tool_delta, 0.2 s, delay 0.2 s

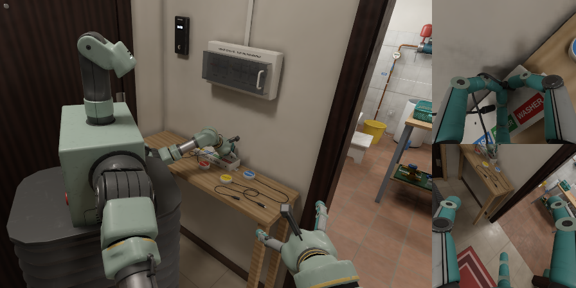R 209 435 449, 15 46 87, 99 -8 -13, 142, tips 0 -82 147, 71 41 147, -71 41 147. L 140 701 1301, 57 63 53, 56 17 -81, 7, tips 0 16 133, 7 -6 130, -5 -7 131. Base. Camera 1569, 3 45 89, 100 -7 0

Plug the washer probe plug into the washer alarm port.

R500500501 L490500503498489494493t500489494i491507494m506508493 B500500500
